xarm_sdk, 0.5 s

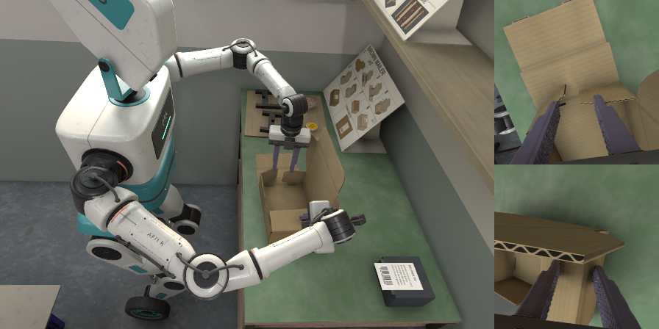R 569 -143 83, -7 49 -87, 13 -86 -49, 47. L 508 91 82, 1 -7 -100, 100 -3 1, 49. Base. Camera 372 -629 897, 1 66 -75, 100 6 6
right.set_servo_cartesian([569.2, -143.0, 83.2, -150.5, 0.0, 8.5])
right.set_gripper_position(309)
left.set_servo_cartesian([508.4, 90.7, 82.5, 179.2, 4.2, 88.0])
left.set_gripper_position(327)
base.move(0.0, 0.0, 0.0)

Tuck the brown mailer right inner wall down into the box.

right.set_servo_cartesian([569.9, -137.2, 81.4, -153.0, 0.0, 9.5])
right.set_gripper_position(308)
left.set_servo_cartesian([508.1, 91.7, 70.6, 179.8, 4.0, 88.5])
left.set_gripper_position(335)
base.move(0.0, 0.1, 0.0)
